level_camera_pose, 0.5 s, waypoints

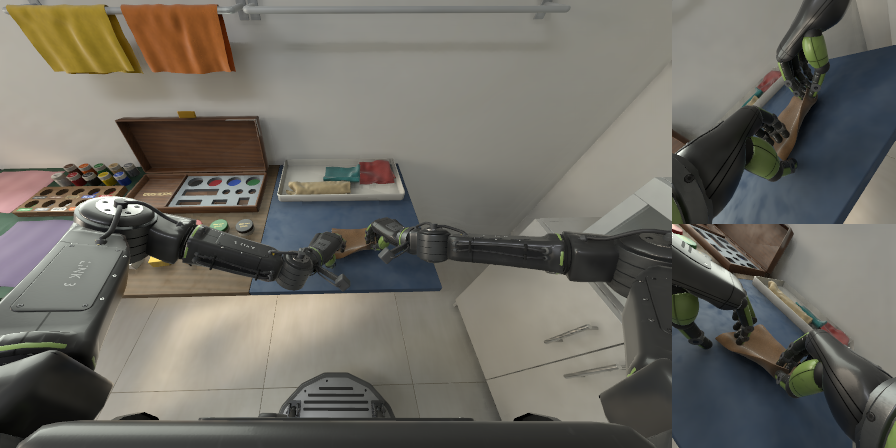R 109 549 399, -22 96 16, -40 -24 88, 2, tips 16 41 122, 21 59 125, 4 58 124, -13 55 121, -28 56 109. L 2 567 368, 18 95 25, -41 30 -86, 34, tips 15 -22 125, 21 -72 125, 4 -71 126, -12 -72 121, -27 -74 109. Base. Head 0 49. Camera 1390, 0 75 66, 100 0 0
R527637350478596516460476588002t500500500i500500500m500500500r500500500l500500500 L501642342518595525459530414034t500500500i500500500m500500500r500500500l500500500 B500500500 E500500

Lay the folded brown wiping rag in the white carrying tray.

R527635350478596519460473588000t500506498i500493498m500499499l500501500 L504642342517595525463530412034t501500500m500501499r500501500l500501500
